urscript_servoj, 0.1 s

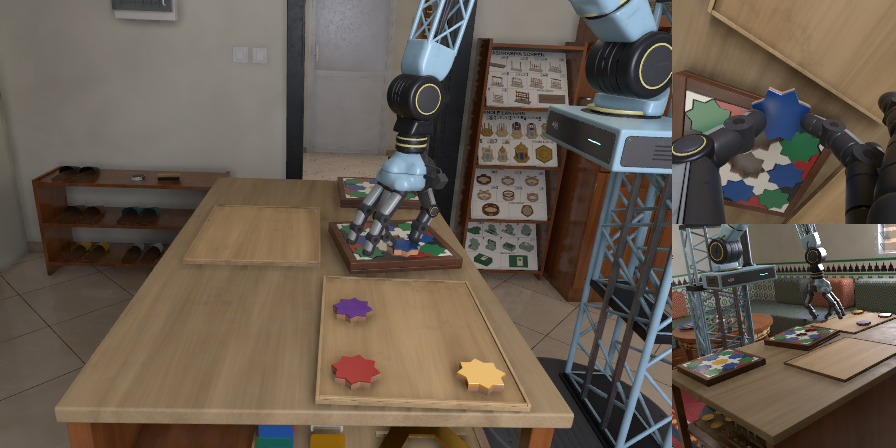R joints -19 39 3 124 -6 17 -2, 545 192 87, 0 1 -100, 87 49 0, 35, tips 0 -30 175, 30 101 173, 0 27 178, -30 102 173. Torso joints 586. Base. Camera 680 1173 466, 0 -94 -34, -100 -2 4
servoj([-0.3247, 0.6799, 0.0581, 2.1713, -0.1093, 0.2919, -0.0379])
rq_move(197)
set_thumb([0.000, -0.030, 0.175])
set_index([0.030, 0.101, 0.173])
set_middle([0.000, 0.027, 0.178])
set_ring([-0.030, 0.102, 0.173])
set_torso([0.586])
set_base([0.000, 0.000, 0.0000])

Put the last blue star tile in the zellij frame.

servoj([-0.2489, 0.6818, 0.0633, 2.2032, -0.1579, 0.2711, -0.1235])
rq_move(222)
set_thumb([0.000, -0.011, 0.169])
set_index([0.030, 0.099, 0.175])
set_middle([0.000, -0.001, 0.166])
set_ring([-0.030, 0.099, 0.175])
set_base([0.000, 0.000, -0.0001])
